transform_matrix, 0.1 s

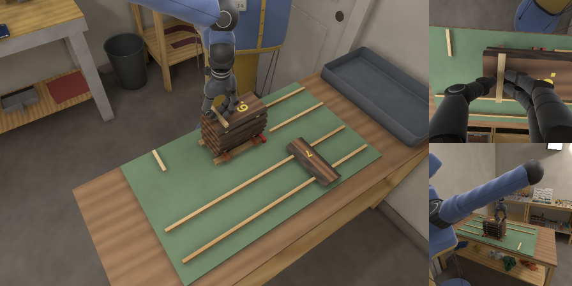R 602 -199 227, 0 -1 -100, -42 91 -1, 13, tips 0 -19 176, 15 17 178, -15 17 178. Base. Camera 1326 -326 1032, -59 9 -80, 14 99 1
matrix: -0.908 -0.419 -0.002 0.602 -0.419 0.908 -0.009 -0.199 0.006 -0.007 -1.000 0.227; gripper: 0.013; thumb: 0.000 -0.019 0.176; index: 0.015 0.017 0.178; middle: -0.015 0.017 0.178
base: 0.000 0.000 0.000

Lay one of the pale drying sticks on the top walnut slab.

matrix: -0.908 -0.419 -0.002 0.601 -0.419 0.908 -0.009 -0.199 0.006 -0.007 -1.000 0.234; gripper: 0.029; thumb: 0.000 -0.029 0.176; index: 0.015 0.027 0.178; middle: -0.015 0.028 0.178
